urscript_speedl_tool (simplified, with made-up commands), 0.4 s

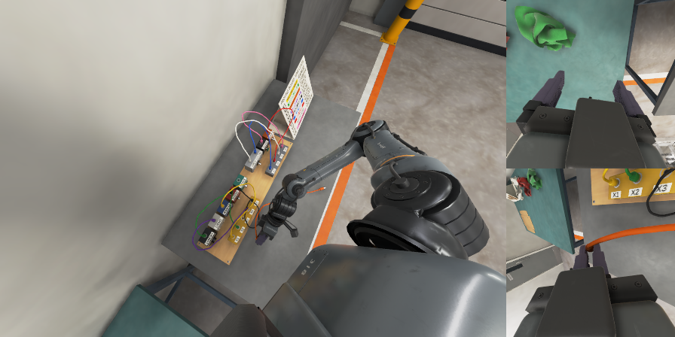R 29 759 -17, -40 72 -56, 24 67 70, 13. L -447 753 -495, 0 100 0, 71 0 71, 94. Base. Head -45 68. Camera 976, 0 93 37, 100 0 0

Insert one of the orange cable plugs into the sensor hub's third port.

right: speedl(in_tool([0.120, 0.082, 0.004, -0.37, 0.29, -0.54]), a=5)
right: rq_move(254)
left: speedl(in_tool([0.000, 0.000, 0.000, 0.00, 0.00, 0.00]), a=5)
left: rq_move(0)
set_base([0.000, 0.000, 0.000])
set_head([0.00, 0.00])
